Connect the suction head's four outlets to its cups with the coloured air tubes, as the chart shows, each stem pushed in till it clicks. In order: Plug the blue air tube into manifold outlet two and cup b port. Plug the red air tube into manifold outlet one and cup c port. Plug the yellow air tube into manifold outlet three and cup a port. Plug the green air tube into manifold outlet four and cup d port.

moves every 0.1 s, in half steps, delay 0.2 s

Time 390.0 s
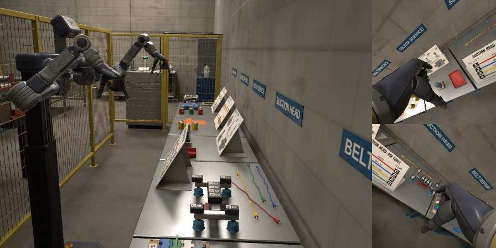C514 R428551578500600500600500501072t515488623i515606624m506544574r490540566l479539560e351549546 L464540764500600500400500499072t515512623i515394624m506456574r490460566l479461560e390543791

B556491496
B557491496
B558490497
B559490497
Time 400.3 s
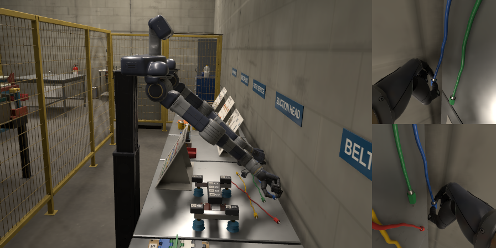C514 R609670589510563423597510520004t518533607i518559607m506545562r490542556l478542551e530588580 L615670709519563575406490532004t518467606i519441608m507455563r490458556l478458551e531592724

R460462456534502508500t501514492i502488493 L450458414473532515500t502486491i502513493e490484545
R458466456534502508500t502516490i503486491 L448464406473530517500t502483489i503515491e499482528
R460470458532502508500t502518489i503484490e446478424 L447468404475530519500t502481488i501517490e503484514
R462472458532502506500t503520487i503482488e447476432 L447470404475528519500t503479487i499518488e508484506
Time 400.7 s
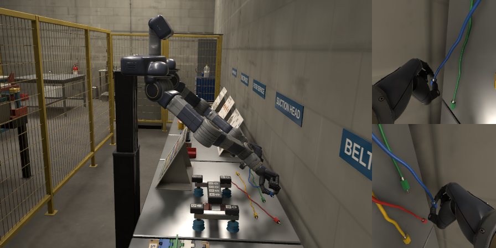C514 R602663582506579438597510521004t517533607i519559608m506545562r490543556l478542551e522584559 L608662694527577558415490552003t518467606i521442608m507455563r490457556l478458551e527589736

R460474458530502507500t503522485i505480487 L448472408475524521500t504477484i505521485e514484497
R458476460530502507500t502519488i503484490m500501500 L448474406475522523500e518486491
R458476460530502507500t502518488 L446474406475520523500e521486483
R460476460530504507500t502520486i503482488 L446474406477518523500e521488479
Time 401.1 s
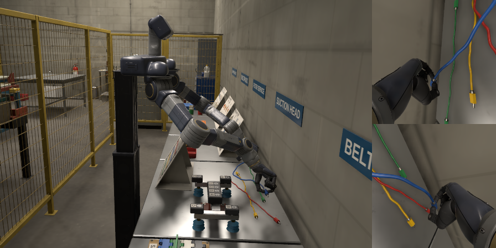C514 R594657574501591459597509522003t518533607i518559607m506545562r490543556l478542551e509580543 L596656672525590537430491571003t517466607i519441608m507455563r490457556l478458551e528586738

R460476462530504505500t503522485i503480487 L446476408477518523500t503479485i504519487e521492473
R458478462530502505500t502520486i502481488 L444478411477516523500t503480486i504518488e519496469
R458478460530502507500t502517489i502485491 L444476411479514525500t503479485i504519487
R458478462530502505500t502516489 L444478411479514527500t503480486
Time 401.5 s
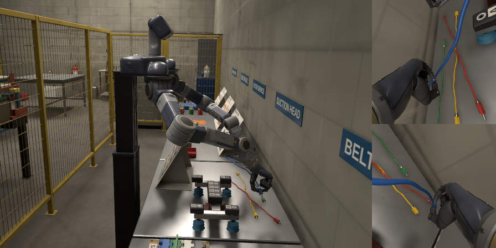C514 R585653566496598481597508523004t518534607i520559608m506546562r490543556l478542551e496575533 L584651650512598517443493582003t517466607i518441608m507455563r490457556l478458551e533584734

R458480462530502505500t502517489 L444480411479512527500t503484489i503515491m500499499r500499499l500500499
R458480462532502504500t501513492i502488494m500500499r500501499l500500499 L442482413479510525500t502488492i502511494e512508451
R456482464532502502500t501512492i502489494r500500499 L442482413479510527500t502489493i502510495r500500499e510508449
R456482464532502502500t502515490i503487492 L442482413479510527500l501500500e505514444
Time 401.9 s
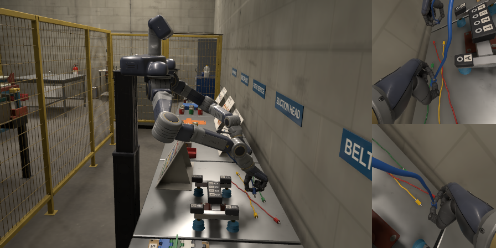C514 R576648557493600504597506523004t518534607i518559608m506546562r490543556l478542551e483571528 L571646629493600501453496588003t517466607i518441608m507455562r490457556l478458551e536585725

R456484464532502502500t502517489i503485491m500500501 L440484413479510527500m500501501l501500501e499518442
R456486464534500502500t502519488i503483489r500500501l500500501 L440488413479510529500e495520438
R456488462534500502500t503521486i502481487 L440490413479510529500t501488492i502511494r500500501e491522432
R456492462534500502500t503522485i503480486 L438492415481508529500e485522431
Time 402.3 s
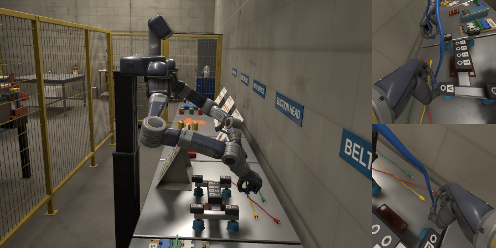C514 R566644549491595529598502522004t518534606i520559608m506546562r490543555l478542550e471576530 L558642608472595487460501592004t518467607i518441608m507455562r490457555l478458550e538587712

R456496464534500500500l501500500 L440496421481508527500e481520431
R463502470528498501500 L451504434483506523500t502485491i503513493e479518439
R471506479522498501500 L462508452487506519500t502483489i503515491
R481512487518498501500t503520486i504481488 L475514471491506514500t501484490
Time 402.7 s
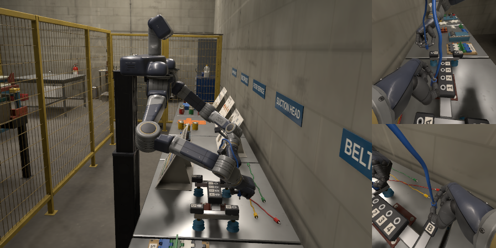C514 R557642541491584553598497522004t518534607i519559608m506546563r490543556l478542551e467582532 L544641588451584477466506594003t518467607i518441608m507455563r490457556l478458551e535592697

R488516493512500501500t502516489i503485491m500500499r499500499l500500499 L485516485494504508500t501488493i497510494m500499499r500500499l500500499
R494510500506500502500t501512492i502489494m500500498r499501498 L492510494496500504500t502489494i500509495
Rt500510493i502491495m500500499r500501499
Lt502489493m500500501l500500501
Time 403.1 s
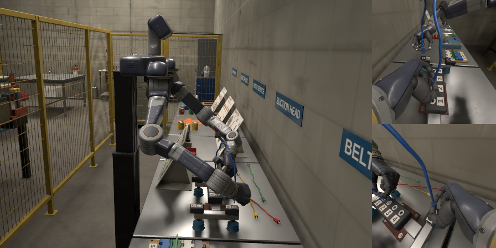C514 R553645538490576564597494522004t519534607i518559608m506546562r490543556l478542551e470584534 L538643579441576474470509595003t517466606i519441608m507455562r490457556l478458551e531594688

Rm500500501r500500501l500500501
hold
hold
hold
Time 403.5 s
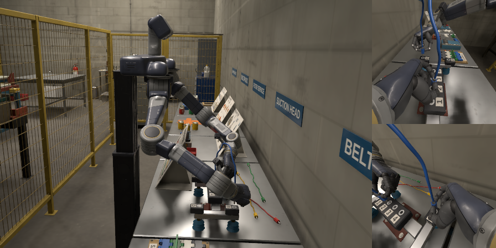C514 R552645538490575565597494522004t518534606i519559608m506546562r490544555l478542550e471585534 L537644579440575473469509595004t518466606i520441608m507454563r490457555l478458551e530595688

R498498504
hold
hold
hold
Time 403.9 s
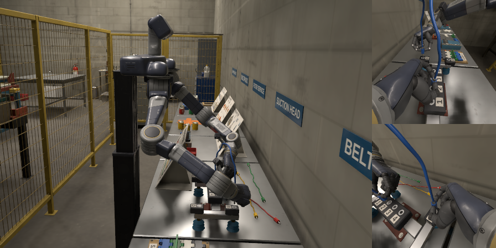C514 R552645538489575565597495522004t518534606i519559608m506546562r490544556l477542551e471585534 L537644579440576473469509595004t518466606i520441608m506454563r490457555l478458551e530595688

R498502504 L498502504502502504500
R498508504500500498500 L500504504502502508500
R498510504 L502504502502500508500
R498510504500500498500 L502504502502500508500
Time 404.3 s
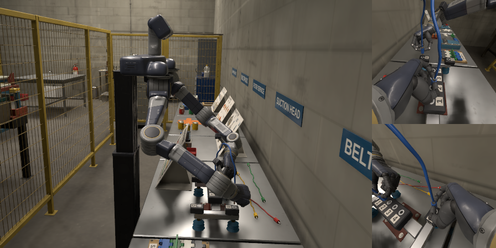C514 R552646538490575565597494522004t518534606i519559608m506546562r490544556l477542551e471585534 L537644579438574474470508595004t518466606i520441608m506454563r490457555l478458551e530595687

R498510504 L500506502
R498508504 L498508504
R496508502 L496510504
R496508502 L496510502
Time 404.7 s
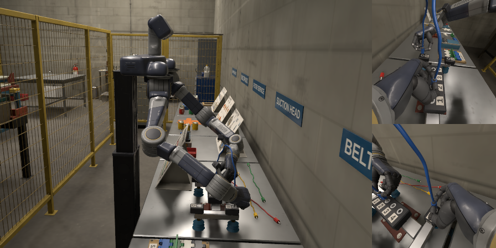C514 R553649538490575565597493522004t518534606i519559608m506546562r490544556l477542551e472586535 L538646579435572475469505595004t518466606i520441608m506454563r490457555l478458551e530594685

R498508502 L498510502
R498510502t502510494i502489494 L498512504t502488493i500511494
R498514504t502513493i502487493 L498514502t502486492i501513493
R500516504t501515492i502485492 L498518502t502483490i502515491
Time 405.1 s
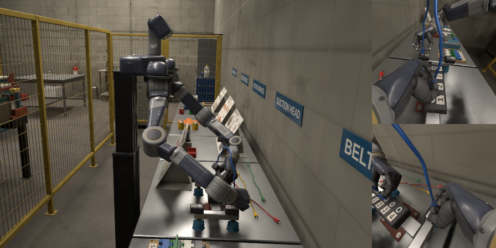C514 R552650538491575565597493522004t518534606i519559608m506546562r490544556l477542551e473587536 L538648579435572475469506595004t519466606i520441608m506454563r490457555l478458551e529594684

R498514504t501517490i502483490 L496514502t502481489i502517490
R496518504t501519488i503481489 L496516502t501479487i500519487
R498520504t501521486i504480487 L496520504t502477485i503521486
R498522504t501521487 L496524504
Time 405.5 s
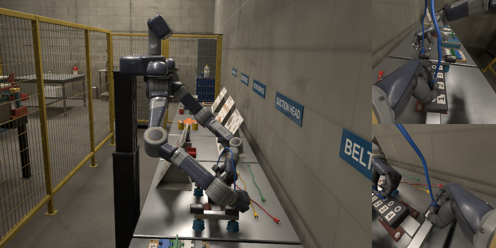C514 R553652538491575565597493522004t520534606i519559607m506546562r490544556l477542551e474588536 L538649579435572475469506595004t520466606i519441608m506454563r490457555l478458551e529595682

R498524504 L496528504
R498522504t500521487 L496526504
R498522504 Lt499478486i504521485
R498520504 L496522504
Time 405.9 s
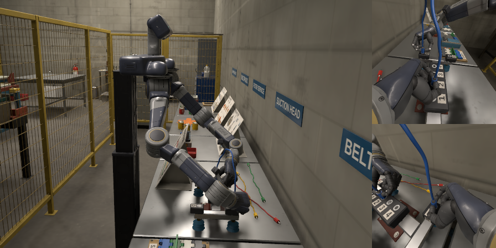C514 R553654538491575565597492522004t521534605i519560607m506546562r490544556l477542551e476588537 L538651579435572474469506595003t522466606i518441608m506454563r490457555l478458551e528595681

R498516504 L496518504504500500500
R498512504 L496514504
hold
hold
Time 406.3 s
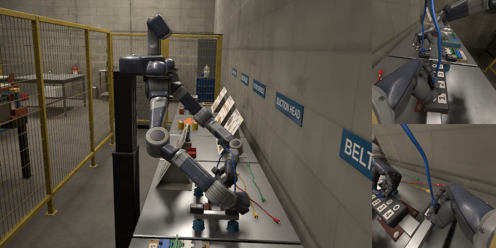C514 R553654538491575565597492522003t521534605i519560607m506546562r490544556l477542551e476589537 L538651579435572474469506595003t522466606i519441608m506454563r490457555l478458551e528595680

R498510504t499516492i503484490 L496510504t499483491i503517490
R498508504t500506497i501494497 L496508504t499494497i500506497
Rt500499500i500501500 Lt500501500i500499500
Rt500497500i500502500 Lt501503500i501498500
Rt500496502i500503501 Lt500504500i500497500
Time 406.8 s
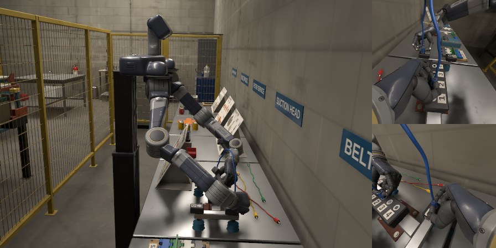C514 R553654538491575565597493522004t521534605i518560607m506546562r490544556l477542551e476589537 L538651579435572475469506595003t522466606i518441608m506454563r490457555l478458551e528595681

Rt500495501i500504500 Lt500505502i500496500
Rt498492500i499508500m500499505r500498503l501498503 Lt498507501i499491500m500501505r500502504l501502503
Rt496493500m500499506r500496504l501497504 Lt496506501m500502507r500501503l500501503
R496496500t497497500m500500506r500499504l501499503 L498496504t496503499i499495500m500502507r500502506l500501504
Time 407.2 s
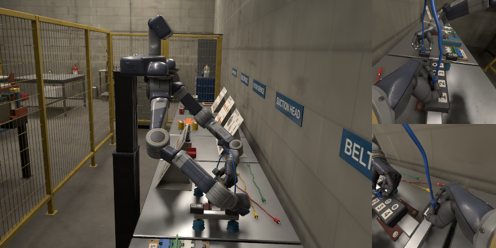C514 R553655538490575565597493522009t521530606i519563608m506546562r490544556l477542551e475589537 L538652579435572475469505595009t522471606i519438608m506454563r490457555l478458551e528595681

R498492496t497499501m500500506r500500503l500500502 L502494504m500500506r500501504
R502480490i499501500m500499505r500500502l500500502 L510482506t498500500i499500500m500500504
R501468486m500499504r500500502 L516468509r500500502l501502503
R501460484r500500502l501500502e503478484 L519460511m500500501r500500502
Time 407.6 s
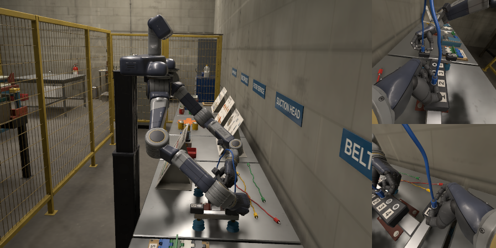C514 R553654538490575565597493522018t518524606i518569607m506545570r490541561l478540555e475589537 L538652580435572475469505595018t518476606i518430608m507457571r490459561l478460555e528595682

R503458482r500500502e507474484 L521458515502498498500r500500502l501501503e523482517
R521460477488500501500m500500501r500500502l500500502 L529454531510490494500r500500502
R543464476474498499500r500500502l500500502 L536452546517480487500r500500502
R561466485464498500500 L543452562523470483500
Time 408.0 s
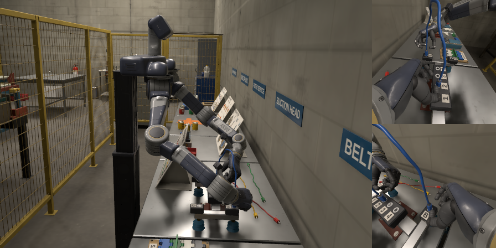C514 R554647533490576565597493522018t517524606i517570607m506544574r490541563l479540557e475584534 L543644581436573475468504595018t517476607i517430608m506456574r490459564l479462558e532593685

R574464497460496502500r500499501 L546452576527466481500
R578460508458496502500r500499501l501499501e545446484 L548450580529466479500e541436570
R581456516456496502500e549440486 L550450580531466481500e539426554
R579454520456494502500e558438493 L552448578533466482500e532426537
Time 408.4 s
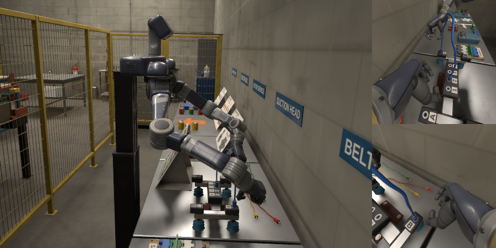C514 R567640528489589544597500525018t517524606i517570607m506544574r490541565l478540559e481576530 L553634594451584477449494586018t517476607i517430608m506456574r490459566l479461559e539586703

R579454522458492502500e566438501 L552448574533468482500e525428523
R573460519462494500500e568446509 L547456568531470487500e521436511
R563468513468496500500 L541464558528474491500
R536480506480498499500 L524478533518486495500
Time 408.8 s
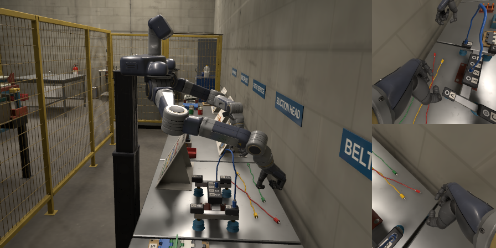C514 R585630531485598513595511528018t517524606i517570607m506544574r490540566l479539560e494562528 L566623612469594488428485567018t517476607i517430608m506456574r490459566l479461559e546570714

hold
R496498502
hold
hold
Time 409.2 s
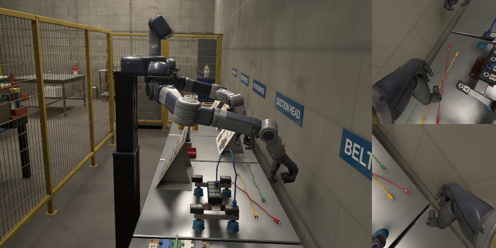C514 R594626532485599497595515528018t517524606i517570607m506544574r490540566l479539560e502556530 L572619620474597497419480556018t517476607i517430608m506456574r490459566l479461559e548563714

hold
hold
L498500504
R496498504
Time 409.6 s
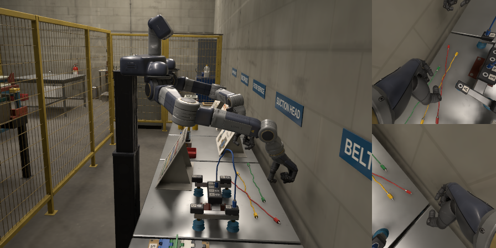C514 R594626532485599497595515528018t517524606i517570607m506544574r490540566l479539560e501556530 L572619620474597497420480556018t517476607i517430608m506456574r490459566l479461559e548563714

hold
hold
hold
B500496500
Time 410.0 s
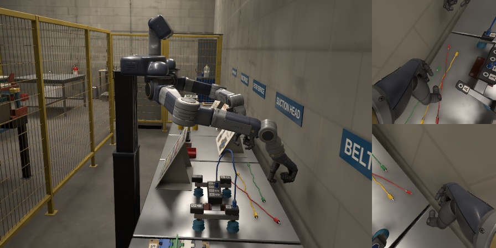C514 R594626532485599497595515528018t517524606i517570607m506544574r490540566l479539560e501556530 L572619620474597497420480556018t517476607i517430608m506456574r490459566l479461559e548563714

B500485501
B500472502
B500464502
B499464502
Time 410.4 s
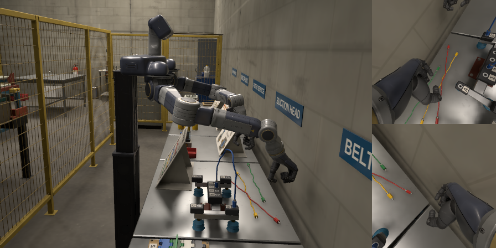C514 R594626531485599496595515528018t517524606i517570607m506544574r490540566l479539560e501556528 L572619619474596497420480556018t517476607i517430608m506456574r490459566l479461559e548563712

B499471501
B500485501
hold
hold
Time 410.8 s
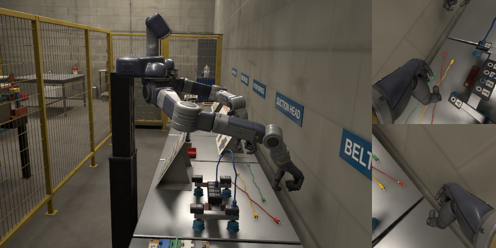C514 R594627513485599498595515529018t517524606i517570607m506544574r490540566l479539560e501556513 L571619601474597498419479555018t517476607i517430608m506456574r490459566l479461559e547563697

hold
hold
R495506484
hold
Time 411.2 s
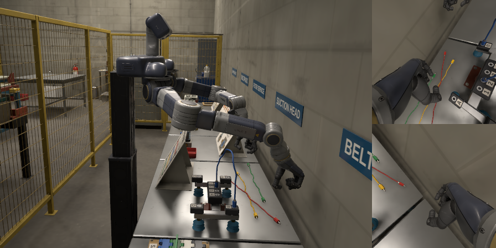C514 R594625517485599496595515529018t517524606i517570607m506544574r490540566l479539560e501556512 L572619605474596496419480555018t517476607i517430608m506456574r490459566l479461559e546563698

hold
hold
hold
R503500524490506498500 L494518538510486494500
